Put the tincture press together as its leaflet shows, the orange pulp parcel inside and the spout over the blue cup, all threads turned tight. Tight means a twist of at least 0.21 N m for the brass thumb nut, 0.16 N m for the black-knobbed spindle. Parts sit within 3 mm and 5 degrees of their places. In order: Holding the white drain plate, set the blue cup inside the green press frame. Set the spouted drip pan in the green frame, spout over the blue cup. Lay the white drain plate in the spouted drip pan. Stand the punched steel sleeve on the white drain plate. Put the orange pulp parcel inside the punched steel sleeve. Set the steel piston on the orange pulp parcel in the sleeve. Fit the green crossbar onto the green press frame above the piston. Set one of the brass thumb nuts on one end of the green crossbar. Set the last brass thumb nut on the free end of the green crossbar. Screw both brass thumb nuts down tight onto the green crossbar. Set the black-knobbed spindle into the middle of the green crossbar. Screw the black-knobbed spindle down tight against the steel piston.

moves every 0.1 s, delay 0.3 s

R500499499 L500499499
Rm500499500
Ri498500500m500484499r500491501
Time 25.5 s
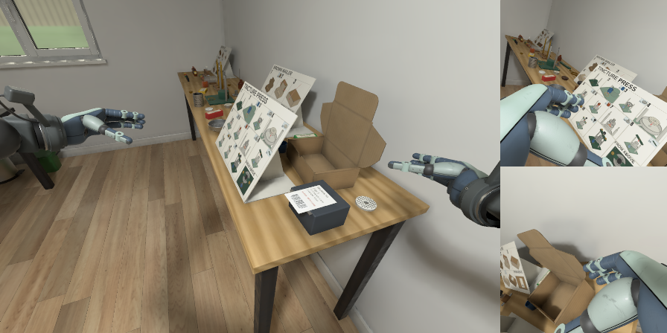C534 R572551332444520581583520552080t513490603i518589604m503590605r489590602e622550237 L439546353593534517516506402081t513510603i518411604m503411605r489410602e380565262 E509534

Ri496500500m500463488r500464495
Ri496500500m501453468r502446473
Ri497500500m502464463r502456456
Rm502483472r502479460
hold
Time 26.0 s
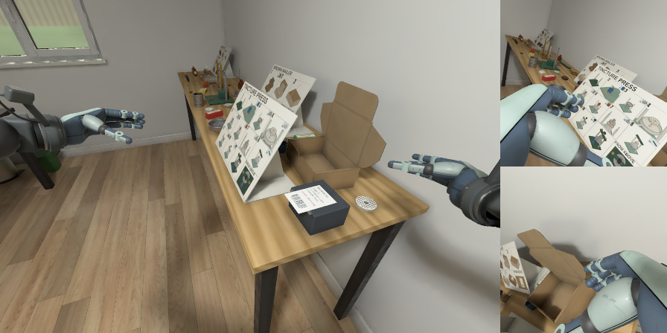C534 R572551332444520581583520552073t513490603i515589604m503563600r489566602e622550237 L439546354593534517516506402081t513510603i518411604m503411605r489410602e380565262 E509534

Rm500498494
Rm500500496r500500497
R503505502499500498500t500503501i500497501
R507514508496499496500t500507502i500494502
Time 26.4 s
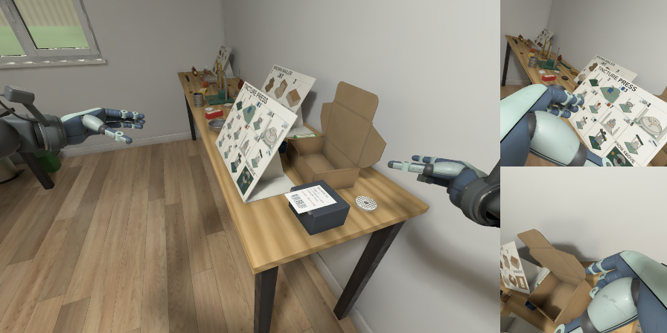C534 R572551332444520581583520552060t513490603i513589604m505537566r491533558e622550237 L439546354593534517516506402081t513510603i518411604m503411605r489410602e380565262 E509534

R511523515493498493500t500522504i500478504m500500497r500500498
R514531521492497490500t500501500i499500500m500500499r501500500
R515537524490497488500t500496499i500505499m500500501
R516539525489497487500r500500501
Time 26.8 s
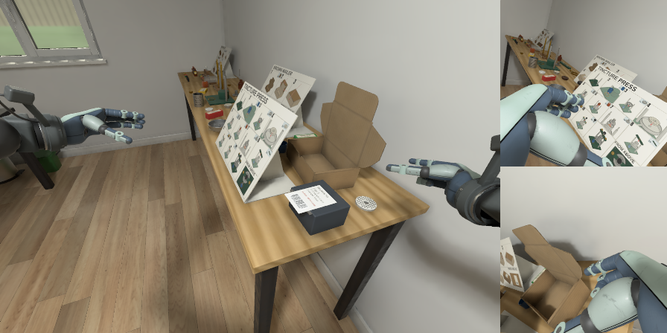C534 R574555335444525579583518552054t513494605i513585605m505537562r491533556e622551238 L439546354593534517516506402081t513510603i518411604m503411605r489410602e380565262 E509534

R516538525489497487500m500500501
R517538525490497487500i500501500
R517539525490496487500
R517539526489497488500
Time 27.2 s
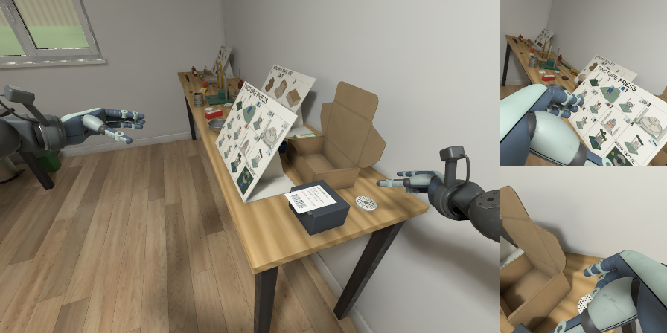C534 R581572345448547571584511554054t513494605i513585605m505537563r492533556e622553243 L439546354593534517516506402081t513510603i518411604m503411605r489410602e380565262 E509534

R516537525489497488500
R514535524490497488500e488504528
R511529519493498491500
R508520513495499493500
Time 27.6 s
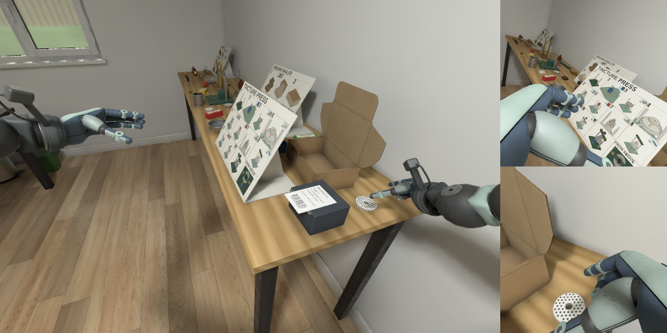C534 R588590357455567559582505557055t513493604i513585605m505537563r492534556e619553252 L439546353593534517516506402081t513510603i518411604m503411605r489410602e380565262 E509534

R506510506497499496500
R502503501
hold
hold
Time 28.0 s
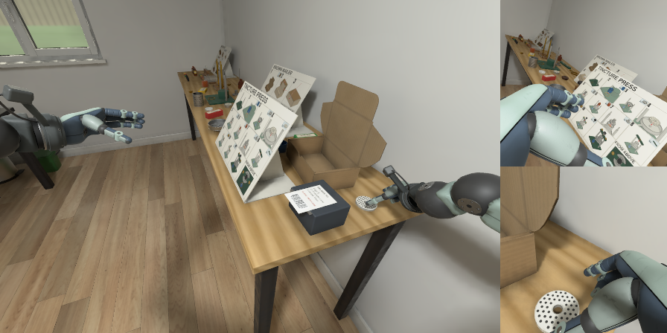C534 R593601364463578550581500559055t513493604i513585605m505537563r492534556e614554261 L439546353593534517516506402081t513510603i518411604m503411605r489410602e380565261 E509534

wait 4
R501499498
hold
hold
R500500499
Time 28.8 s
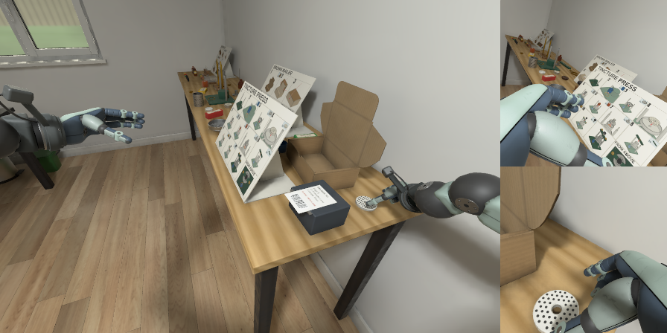C534 R593602365463579550580500559055t513493604i513585605m505537563r492534556e614555262 L439546353593534517516506402081t513510603i518411604m503411605r489410602e380565262 E509534

R497506501t500504500i500497500
R495512503t500503501
R494515504t500508502i500493502m500500498r500500498
R494515505t500501500i500502499m500500499r500501500
